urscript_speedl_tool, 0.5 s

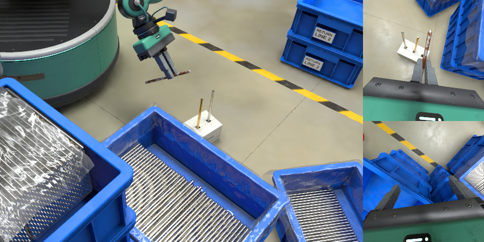R -385 511 567, 0 100 0, 99 0 12, 110. L 12 715 818, 51 77 -39, -56 -5 -83, 7. Camera 977, 4 74 67, 100 -6 0

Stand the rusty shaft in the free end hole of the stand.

speedl(in_tool([0.000, 0.000, 0.000, 0.00, 0.00, 0.00]), a=5) # right
rq_move(0) # right
speedl(in_tool([-0.057, -0.056, 0.021, -0.09, 0.08, 0.24]), a=5) # left
rq_move(255) # left
